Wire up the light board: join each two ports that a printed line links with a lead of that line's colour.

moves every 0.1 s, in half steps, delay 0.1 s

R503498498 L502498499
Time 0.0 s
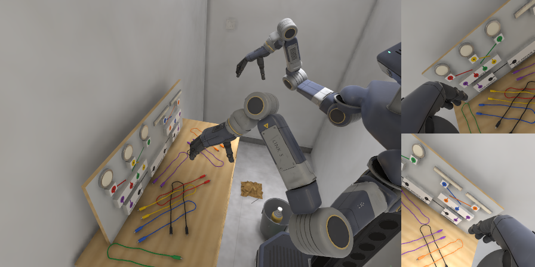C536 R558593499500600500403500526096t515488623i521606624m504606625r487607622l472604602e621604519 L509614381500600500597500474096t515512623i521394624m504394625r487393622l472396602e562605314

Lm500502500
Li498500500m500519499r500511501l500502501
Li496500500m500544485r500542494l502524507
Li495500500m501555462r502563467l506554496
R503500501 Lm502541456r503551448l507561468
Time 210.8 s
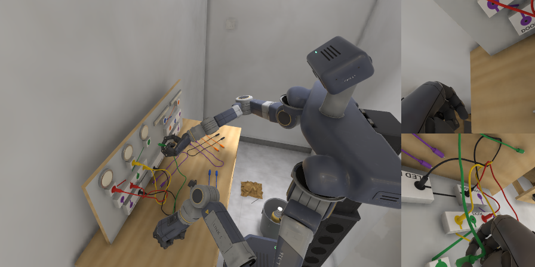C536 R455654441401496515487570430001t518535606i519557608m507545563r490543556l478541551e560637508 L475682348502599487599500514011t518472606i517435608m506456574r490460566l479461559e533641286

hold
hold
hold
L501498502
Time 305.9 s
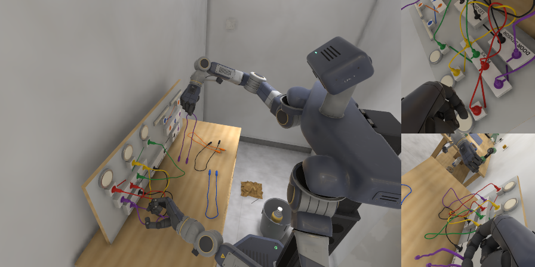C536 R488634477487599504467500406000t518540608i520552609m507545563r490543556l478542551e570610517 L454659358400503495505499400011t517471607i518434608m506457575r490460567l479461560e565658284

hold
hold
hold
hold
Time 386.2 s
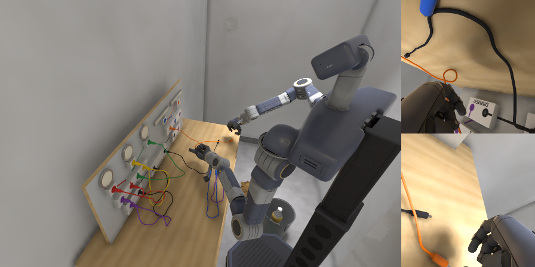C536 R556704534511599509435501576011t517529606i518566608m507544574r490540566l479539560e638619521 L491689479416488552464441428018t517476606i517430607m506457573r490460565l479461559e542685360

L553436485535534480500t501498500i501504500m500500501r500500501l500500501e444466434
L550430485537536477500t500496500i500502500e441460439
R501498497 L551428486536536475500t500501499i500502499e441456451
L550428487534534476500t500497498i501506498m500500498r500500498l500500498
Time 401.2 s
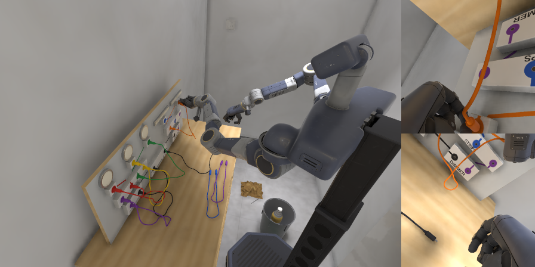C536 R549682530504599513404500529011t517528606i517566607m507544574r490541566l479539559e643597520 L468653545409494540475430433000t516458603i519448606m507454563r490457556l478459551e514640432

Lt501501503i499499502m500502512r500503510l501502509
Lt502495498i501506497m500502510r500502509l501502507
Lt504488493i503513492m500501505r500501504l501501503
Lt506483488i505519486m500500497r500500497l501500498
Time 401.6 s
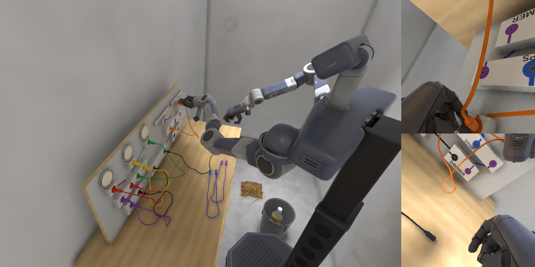C536 R549682530504599513404500529011t517528606i517566607m507544574r490541566l479539559e643597520 L468653545409494540475430433000t515457604i519447607m507457572r490459564l479461558e514641431

Li504519487r500500497
Lt506483488m500500497r500500497l500500498
Lm500500497r500499497l500500498
Lt506482488m500500497l500499498
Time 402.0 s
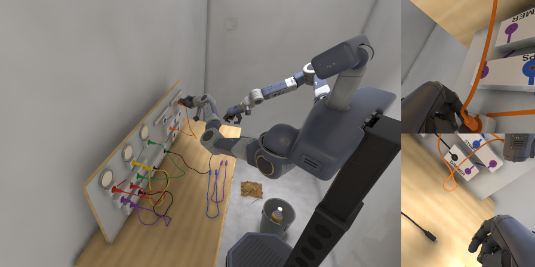C536 R549682530504599513404500529011t517528606i517566607m507544574r490541566l479539559e643597520 L468653545409494540476430433000t515457604i519448607m507457568r490460560l479460555e514640432

Lm500500497r500499497l500499498
Ll500499498
Lt506482487i504519486m500499498r500499498l500499498
hold
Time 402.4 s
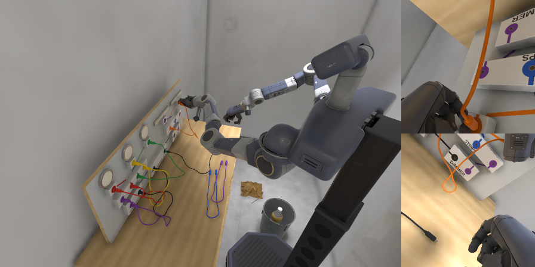C536 R549682530504599513404500529011t517528606i517566607m507544574r490541566l479539559e643597519 L468653545408494540476430433000t515456605i519448607m507457564r490459557l478459552e514640432

Lr500499499l500499499
Lm500499499r499499499
hold
hold
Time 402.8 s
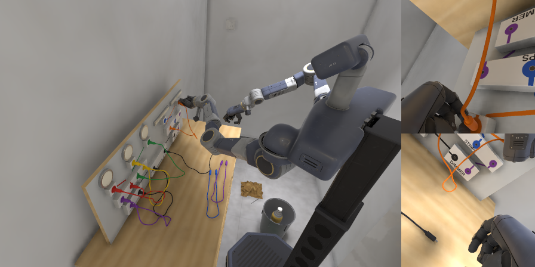C536 R549682530504599513404500529011t517528606i517566607m507544574r490541566l479539559e643597519 L468653545408494540475430433000t514455604i519448607m507455563r490457556l478458551e514640432

Lt506487490i504515489m500500501r500500501l500500501
L488504486t504498497i501504496m500501505r500500503l501502504
Lt503512503i499491501m500502506r501502508l501502506
L490504485t503516503i498487501m499501510r500502506l501502506
Lt503516504r500501503
L493504486t505514503r500500502l501501503
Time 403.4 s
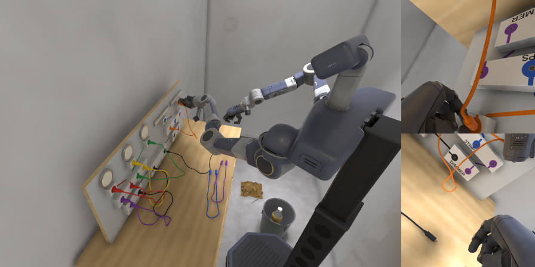C536 R549682530504599513404500529011t517528606i517566607m507544574r490541566l479539559e643597520 L468653544408494540476430433000t514462604i519441607m507457569r490459562l478460557e514641431

L505498494t501504500r500500502l500500502
L509498496r500500502
L519500496499498498500r500500502
L527500493t500499500
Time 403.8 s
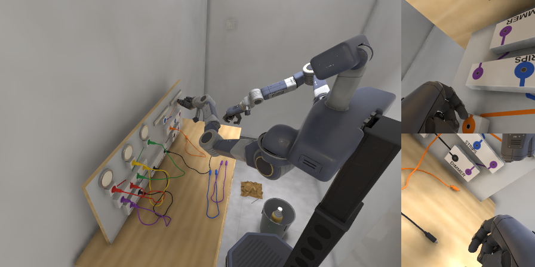C536 R549682530504599513404500529011t517528606i517566607m507544574r490541566l479539559e643597519 L467653543408494539476429433013t518473606i518435607m506456574r490459565l478461559e514641430

L530498491501498497500t500499500
L529498489
L526498492499498498500
L517500493499498498500
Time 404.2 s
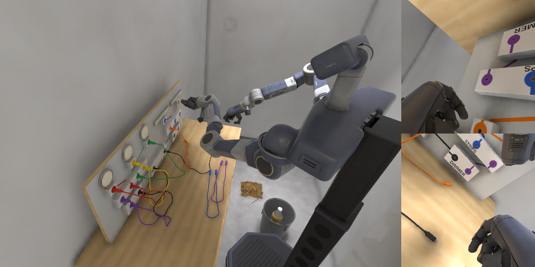C536 R549682530504599513404500529011t517528606i517566607m507544574r490541566l479539559e643597519 L474654542407496538476430433011t518472606i518435607m506456574r490459566l478461560e515643431

L508498494
L505498497
hold
hold
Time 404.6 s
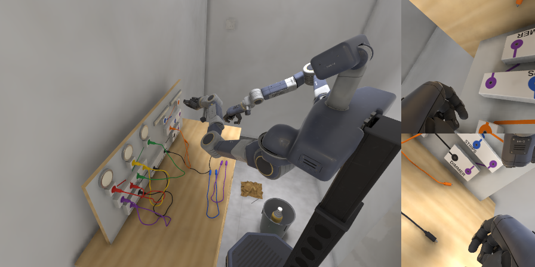C536 R549682530504599513404500529011t517528606i517566607m507544574r490541566l479539559e643597519 L476654541407497537476429433011t518472606i518435607m506456574r490459566l478461560e515643431

L499498496500498500500
L502498492502494499500
L505498487504488495500
L507500478503480491500
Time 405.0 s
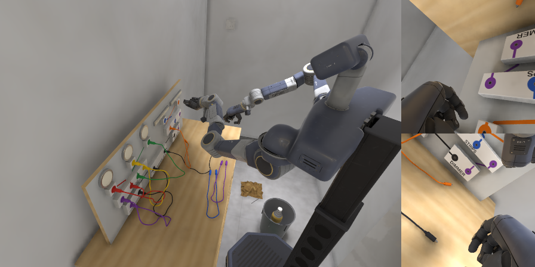C536 R549682530504599513404500529011t517528606i517566607m507544574r490541566l479539559e643597519 L476654540406497534478430432011t518472606i518435607m506456574r490459566l478461560e516644431

L509500472505472487500
L513498462507462483500
L514498454510454479500
L513498449511448478500
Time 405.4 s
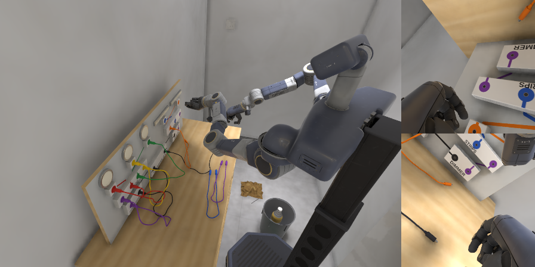C536 R549682530504599513404500529011t517528606i517566607m507544574r490541566l479539559e643597519 L478654535401506515485434426011t518472606i518435607m506456574r490459566l478461560e519643434

L513500449513446476500
L515500448516446477500e520472522
L514500446518448477500e514478517
L510500444518448477500
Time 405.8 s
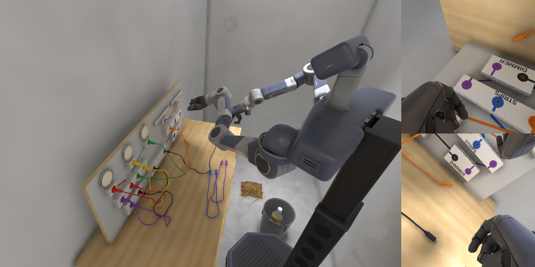C536 R549682530504599513404500529011t517528606i517566607m507544574r490541566l479539559e643597519 L482655521407526474508445417011t518472606i517435607m506456574r490459566l478461560e524638439

L510498444520450479500
L510498444522450480500
L507500444523450481500
L507500444523452481500
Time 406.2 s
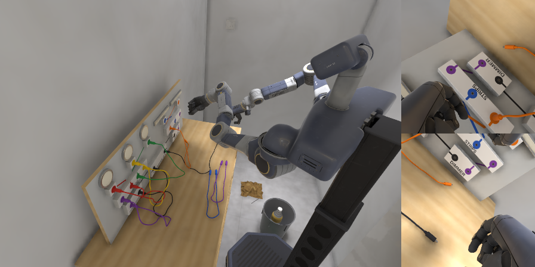C536 R549682530504599513404500529011t517528606i517566607m507544574r490541566l479539559e643597519 L485656509428546448532455417011t518472606i518435607m506456574r490459566l478461560e524638440

L508500441525452483500
L509500440526454485500
L509500440527454486500
L509502443528454488500
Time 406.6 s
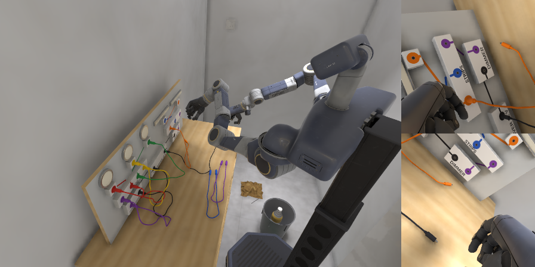C536 R549682530504599513404500529011t517528606i517566607m507544574r490541566l479539559e643597519 L487657498452562438552464423011t518472606i518435607m506456574r490459566l478461560e522641437

L508504445530456491500
L507512454531456493500
L507522464530458494500e510538483
L504530478531458496500e518538487
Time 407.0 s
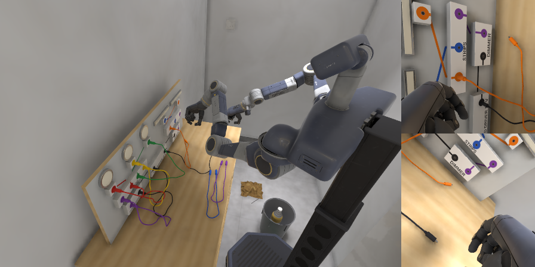C536 R549682530504599513404500529011t517528606i517566607m507544574r490541566l479539559e643597520 L490659487478579443574476437011t518472606i517435607m506456574r490459566l478461560e520648432

L503540491532460497500
L503546501532460500500
L503552505531460503500
L503552508529464504500
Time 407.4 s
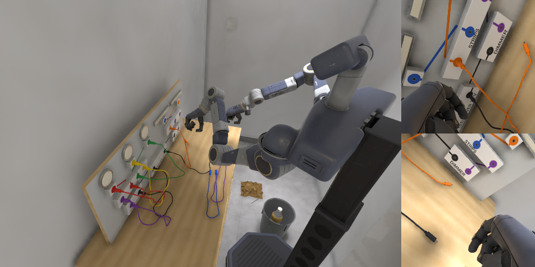C536 R549682530504599513404500529011t517528606i517566607m507544574r490541566l479539559e643597519 L491668485495591460590486458011t518472606i517435607m506456574r490459566l478461560e524657428

L503550508528466505500
L505542507526472506500
L503532505522478507500
L501522502513484505500
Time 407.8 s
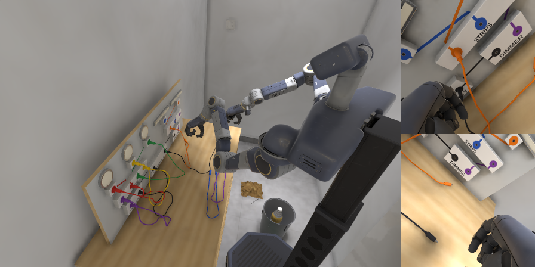C536 R549682530504599513404500529011t517528606i517566607m507544574r490541566l479539559e643597519 L492680489499598481598497482011t518472606i517435607m506456574r490459566l478461560e530665424

L502514499507490503500
L502506499
hold
hold
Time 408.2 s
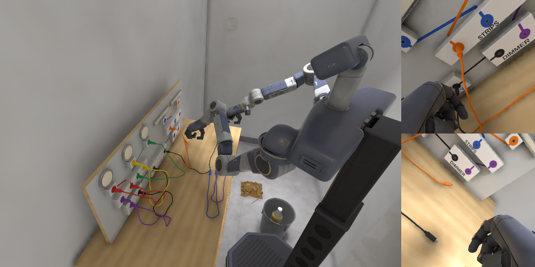C536 R549682530504599513404500529011t517528606i517566607m507544574r490541566l479539559e643597519 L493683489499599486599500489011t518472606i517435607m506456574r490459566l478461560e531666423

hold
Re499512503
Re511526505
Re516540506
Re511536505
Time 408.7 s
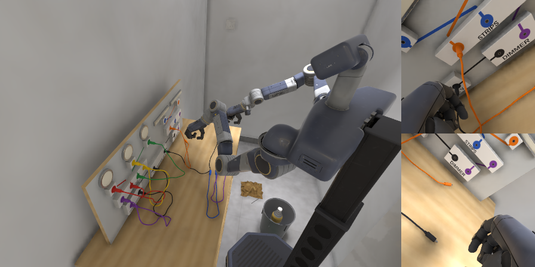C536 R549682530504599513404500529011t517528606i517566607m507544574r490541566l479539559e645601520 L492683489499599486599500489011t518472606i517435607m506456574r490459566l478461560e531666423

L501498497503500501500
hold
hold
hold
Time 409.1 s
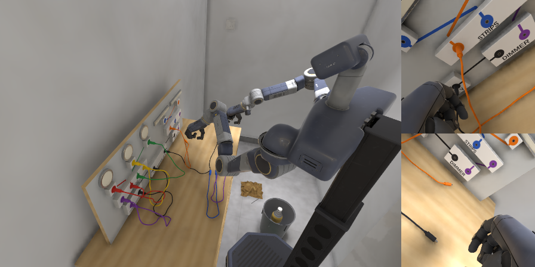C536 R549682530504599513404500529011t517528606i517566607m507544574r490541566l479539559e646603520 L493683489498599487599500489011t518472606i517435607m506456574r490459566l478461560e531666422

hold
B501500497
B503499484
B506498467
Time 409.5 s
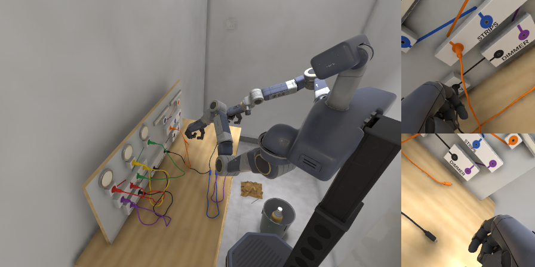C536 R551682531504599513405500530011t517528606i517566607m507544574r490541566l479539559e648603520 L494683491498599487599500487011t518472606i517435607m506456574r490459566l478461560e531666424

B508498455
B508498455
B506499466
B503499484
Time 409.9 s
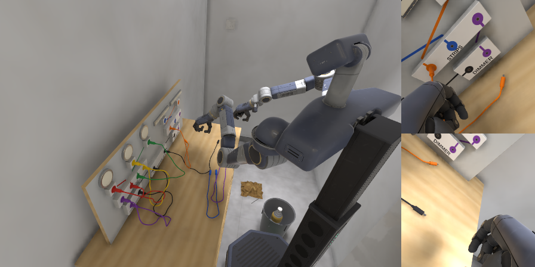C536 R566682541505599512409500541011t517528606i517566607m507544574r490541566l479539559e659603518 L504683508497599487597500475011t518472606i518435607m506456574r490459566l478461560e533666435

hold
hold
hold
hold
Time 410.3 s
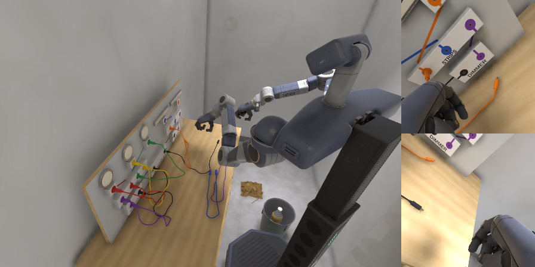C536 R568682541506599513409500542011t517528606i517566607m507544574r490541566l479539559e662603518 L506683509497599487597500474011t518472606i518435607m506456574r490459566l478461560e534667437

hold
hold
hold
hold
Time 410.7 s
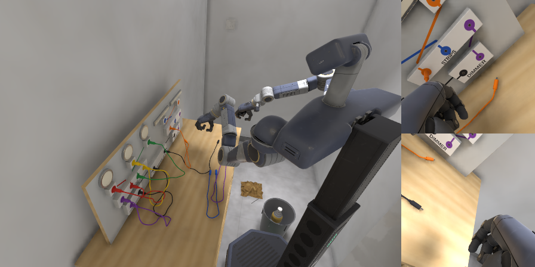C536 R568682541506599512410500543011t517528606i517566607m507544574r490541566l479539559e662603518 L506683509496599487597500474011t518472606i517435607m506456574r490459566l478461560e534666438

L489502498500498500500
L477508502
L460516506500494500500
L445522509500492500500
